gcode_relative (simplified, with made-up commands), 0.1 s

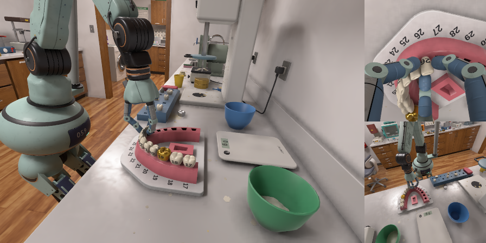R 411 -199 69, 10 2 -100, 95 30 10, 18, tips 0 -16 146, 16 9 146, -15 8 146. Base. Camera 557 -659 326, -8 90 -43, 99 12 7

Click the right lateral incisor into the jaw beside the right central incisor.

G91 G1 X0.1 Y1.1 Z8.4 A0.0 B0.0 C0.2 S19.1
M100 (thumb) 0.0 -1.0 0.0
M100 (index) 1.3 0.0 0.3
M100 (middle) -1.1 0.0 0.2
